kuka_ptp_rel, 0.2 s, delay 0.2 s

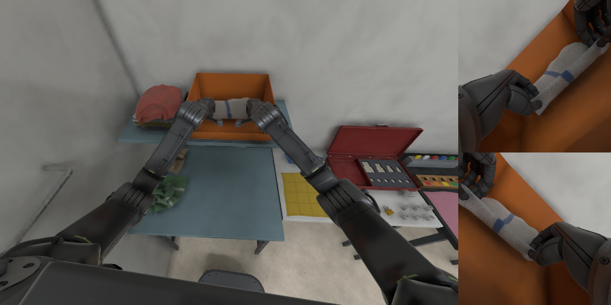R joints 51 11 -48 81 5 -58 41, 685 -5 1178, 43 9 -90, 88 18 43, 1, tips 14 39 102, 18 52 105, 3 52 104, -11 47 102, -23 49 91. L joints 37 17 -27 94 5 -62 28, 674 147 1178, 43 -2 -90, -90 4 -43, 6, tips 12 -32 103, 17 -50 104, 3 -51 105, -11 -46 102, -23 -48 92. Torso joints 940. Base. Head 7 50. Camera 132 10 1605, 63 8 -77, 12 -99 0

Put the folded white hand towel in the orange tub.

R: PTP_REL {A1 -0.34, A2 0.23, A3 -0.01, A4 0.46, A5 0.28, A6 -0.41, A7 -0.09}
R: GRIP(0.0)
L: PTP_REL {A1 -0.21, A2 0.02, A3 0.03, A4 0.13, A5 0.52, A6 -0.71, A7 -0.07}
L: GRIP(0.0)
L: SET_index({index_x 0.5, index_y 1.0, index_z 0.6})
